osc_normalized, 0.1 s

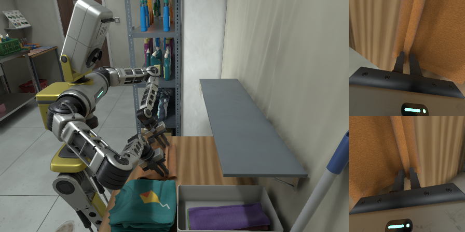R 388 -102 855, 51 12 -85, 85 3 52, 16. L 381 125 856, 51 -5 -86, -86 -4 -51, 16. Base. Camera 462 -931 1559, -3 89 -45, 100 3 -1

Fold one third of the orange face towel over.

[-0.017, -0.001, 0.000, 0.000, 0.000, 0.000, 0.71, -0.018, 0.001, 0.001, 0.000, 0.000, 0.000, 0.63, 0.000, 0.000, 0.000]
